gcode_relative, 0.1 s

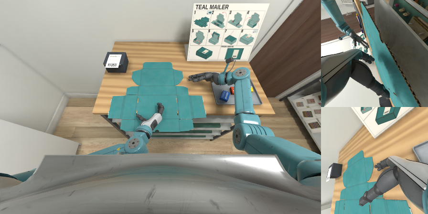R 558 -180 64, -8 98 -19, 76 -6 -64, 96, tips 15 -12 123, 21 106 124, 4 106 126. L 376 58 30, 79 38 -48, -45 89 -5, 96, tips 15 12 123, 22 -105 124, 4 -106 125. Base. Head 0 62. Camera 124 0 548, 47 0 -88, 0 -100 0

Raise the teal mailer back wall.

T1 G91 G1 X1.4 Y1.5 Z0.0 A0.0 B0.0 C0.3 S96.0
T2 G91 G1 X-0.5 Y-1.5 Z-5.0
